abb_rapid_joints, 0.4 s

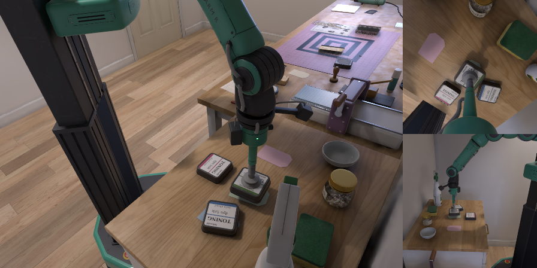R joints 52 67 13 61 0 40 -52, 385 -414 44, -1 0 -100, 0 -100 0, 0. Torso joints 904. Camera 281 -816 532, 1 77 -64, 99 -8 -8
MoveAbsJ [51.8,67.1,13.4,60.5,-0.1,39.6,-51.8], vmax, fine, tool0;
g_MoveTo 0.0;
Set_torso [903.8];

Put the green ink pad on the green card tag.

MoveAbsJ [51.8,71.0,13.4,57.7,-0.1,38.2,-51.8], vmax, fine, tool0;
